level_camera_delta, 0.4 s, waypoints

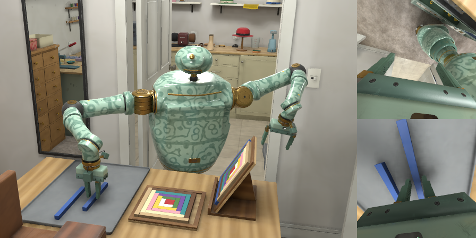R -317 775 1299, 0 100 0, 97 0 -23, 28. L 467 695 1643, -19 96 19, -98 -19 0, 110. Base. Camera 806, 1 33 94, 100 -2 0

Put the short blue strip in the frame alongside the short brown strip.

R501501500500500500500 L500500500 B500500500
